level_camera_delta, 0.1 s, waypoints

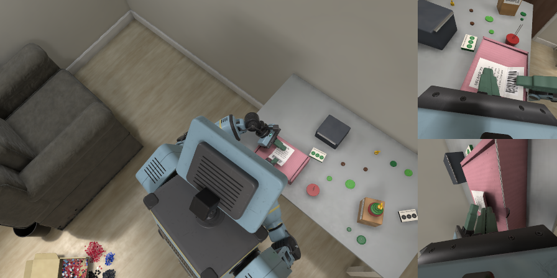R 69 1596 485, 54 57 62, -37 82 -43, 0. L 111 1597 549, 66 62 -42, -54 1 -84, 0. Base. Camera 1689, -14 92 36, 99 15 0

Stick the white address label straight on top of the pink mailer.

R500500500499500501499 L503507497500500500500 B500500500
